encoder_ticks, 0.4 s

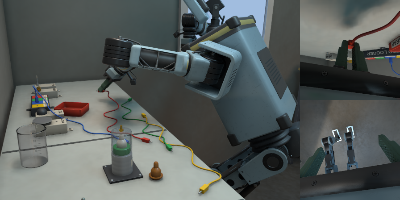R joints 138 46 -72 135 -61 102 -86, 322 -174 1017, 0 0 -100, 0 -100 0, 110. L joints 138 43 -109 118 -126 82 86, 586 229 921, 64 22 -74, -17 97 15, 10. Torso joints 338. Base. Camera -265 1306 1273, 46 -84 -29, -87 -48 1
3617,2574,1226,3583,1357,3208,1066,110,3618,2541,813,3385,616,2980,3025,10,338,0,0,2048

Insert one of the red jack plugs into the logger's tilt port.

3613,2574,1223,3585,1352,3206,1065,110,3671,2540,821,3312,723,2971,2735,0,341,0,0,2048
